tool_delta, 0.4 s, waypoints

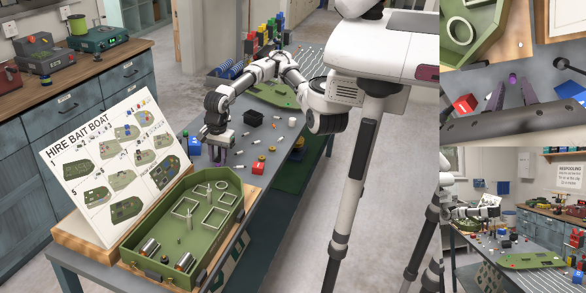R -21 746 1058, 0 100 0, -92 0 40, 34. Base. Camera 790, -1 55 84, 100 2 0

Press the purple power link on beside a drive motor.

R500499526500500501500 B500500500
